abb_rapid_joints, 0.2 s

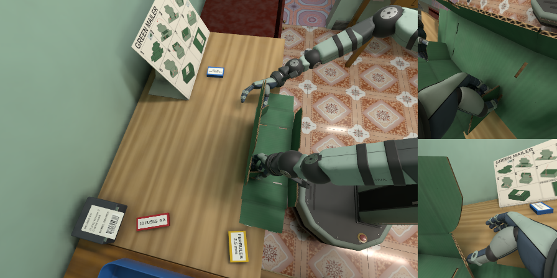R joints 80 48 66 77 -15 -10 -21, 646 -162 850, 17 90 -41, 99 -15 7, 71, tips 13 -2 105, 17 81 105, 3 83 105, -10 82 102. L joints 122 -20 -10 82 -24 -14 -68, 592 108 820, 35 46 -82, -13 89 44, 13, tips 14 -29 102, 17 -42 100, 2 -67 103, -10 -76 102. Torso joints 657. Base. Camera 671 290 1510, 16 -37 -92, -97 -23 -7
T_ROB_R: MoveAbsJ [80.2,47.7,66.4,76.5,-14.9,-10.1,-21.0], vmax, fine, tool0;
T_ROB_R: g_MoveTo 71.1;
T_ROB_R: Set_thumb [12.7,-1.7,104.6];
T_ROB_R: Set_index [17.4,81.2,105.3];
T_ROB_R: Set_middle [3.5,82.9,105.4];
T_ROB_R: Set_ring [-10.3,82.4,102.0];
T_ROB_L: MoveAbsJ [122.1,-19.7,-10.1,82.4,-23.9,-13.9,-68.2], vmax, fine, tool0;
T_ROB_L: g_MoveTo 12.9;
T_ROB_L: Set_thumb [14.1,-29.3,102.2];
T_ROB_L: Set_index [16.9,-42.1,100.0];
T_ROB_L: Set_middle [1.8,-67.3,102.8];
T_ROB_L: Set_ring [-10.5,-76.3,102.5];
Set_torso [656.7];
Set_base [0.0,0.0,0.0];

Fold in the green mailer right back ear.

T_ROB_R: MoveAbsJ [81.1,45.3,65.4,76.1,-12.8,-14.1,-19.9], vmax, fine, tool0;
T_ROB_R: g_MoveTo 63.4;
T_ROB_R: Set_thumb [12.7,2.3,104.6];
T_ROB_R: Set_index [17.4,76.2,105.3];
T_ROB_R: Set_middle [3.5,77.8,105.4];
T_ROB_R: Set_ring [-10.3,77.4,102.0];
T_ROB_L: MoveAbsJ [120.2,-20.6,-10.5,80.6,-22.3,-15.9,-67.6], vmax, fine, tool0;
T_ROB_L: g_MoveTo 0.6;
T_ROB_L: Set_thumb [12.6,-44.3,96.3];
T_ROB_L: Set_index [16.7,-26.3,90.5];
T_ROB_L: Set_middle [0.4,-85.9,104.2];
T_ROB_L: Set_ring [-10.4,-76.4,102.5];
Set_torso [655.8];
Set_base [-0.1,0.1,0.0];
